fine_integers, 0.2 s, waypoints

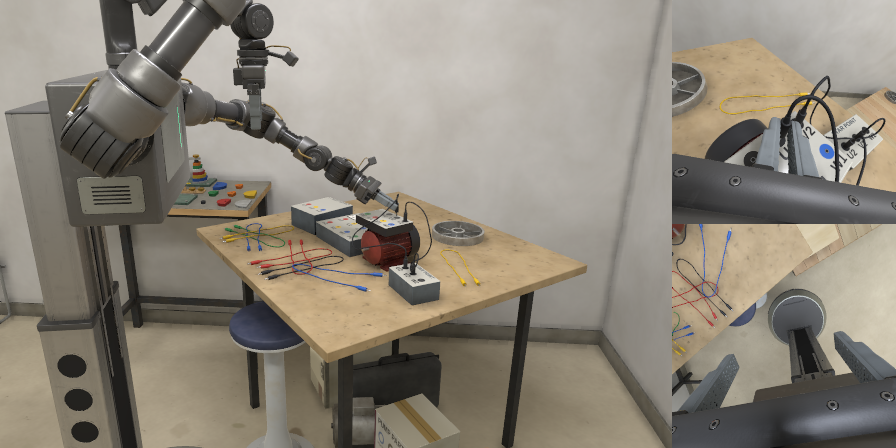R 312 55 524, 0 0 -100, 0 -100 0, 110. L 711 404 195, 80 -37 -47, -42 -91 0, 10. Base. Camera 366 -1183 709, 10 94 -34, 99 -10 0
31184,5456,52379,-31410,-15,-12,11000,71149,40442,19516,24628,-5407,14767,1046,0,0,0

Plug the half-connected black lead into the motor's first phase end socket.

31190,5445,52368,-31410,-16,-8,11000,71248,40297,18897,24631,-5406,14763,0,1,0,3
